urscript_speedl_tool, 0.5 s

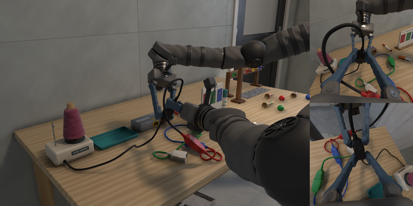R 25 321 813, 2 72 -69, -86 -35 -38, 25. L 57 276 786, -43 9 90, 84 40 36, 23. Camera 1218, -1 32 95, 100 2 0

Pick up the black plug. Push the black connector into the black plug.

speedl(in_tool([-0.007, -0.001, 0.001, 0.00, -0.01, 0.00]), a=5) # right
rq_move(255) # right
speedl(in_tool([0.006, 0.001, -0.004, 0.00, 0.00, -0.01]), a=5) # left
rq_move(168) # left
